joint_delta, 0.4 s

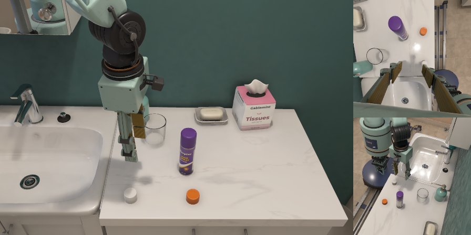R joints -43 29 119 1 28 -127, 513 451 169, 5 5 -100, -19 -98 -6, 75. Torso joints 154. Camera 596 -148 765, 3 76 -64, 100 -2 3

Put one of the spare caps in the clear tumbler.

R456492584194404793500
